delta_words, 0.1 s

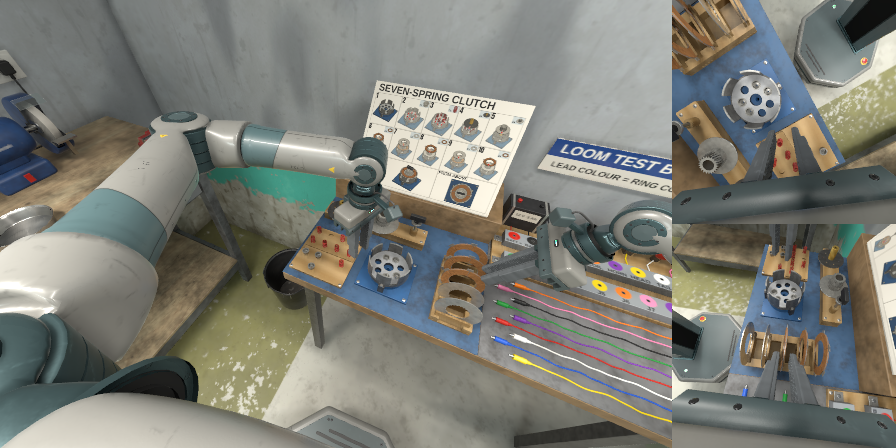R 347 515 317, -45 87 21, 43 0 90, 18. L 57 535 408, 0 100 0, -73 0 -68, 29. Base. Camera 632, 0 74 68, 100 0 0

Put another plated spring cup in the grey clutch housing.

R right 0 L left 64 down 3 away 25 ccw 7 B500500500
